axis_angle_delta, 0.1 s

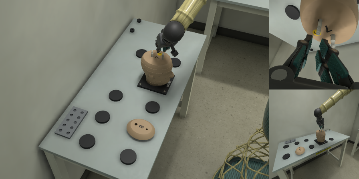R 711 -176 1026, 31 -52 -80, 86 51 0, 20. Base. Camera 483 945 1932, 21 -65 -73, -95 -31 0

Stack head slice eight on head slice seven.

position: 0.0 0.4 1.4; rotation: 0.28 0.90 -0.34 0.1
base: 0.0 0.0 0.0
